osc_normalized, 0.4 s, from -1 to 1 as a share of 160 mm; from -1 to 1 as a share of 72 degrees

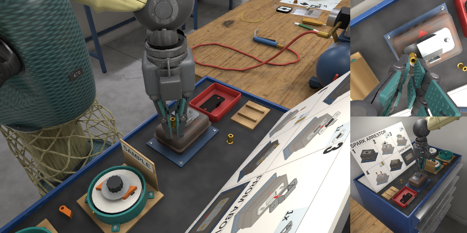R 703 -202 91, 0 1 -100, 84 54 1, 9. Camera 894 -517 438, -38 64 -67, 88 46 -5

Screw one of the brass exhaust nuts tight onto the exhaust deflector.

[-0.103, -0.018, 0.000, 0.002, 0.001, -0.632, 0.99]
